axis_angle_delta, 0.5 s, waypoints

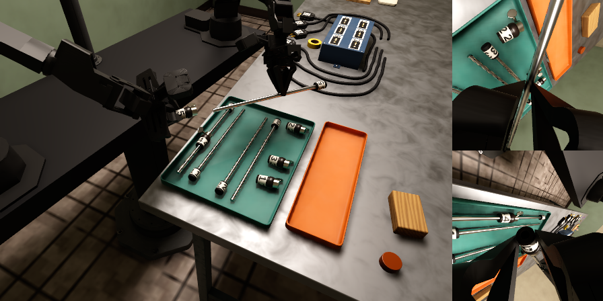R 347 -135 130, 5 73 -68, -70 51 50, 22. L 504 82 138, 39 -46 -80, 63 -50 60, 9. Camera 754 -538 587, -39 58 -72, 82 57 2

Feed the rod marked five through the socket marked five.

right position: 0.0 0.0 0.0; rotation: -0.56 0.83 -0.05 0.1; gripper: 1.2
left position: -1.1 -1.3 0.0; rotation: -0.29 0.00 -0.96 1.2; gripper: 0.0
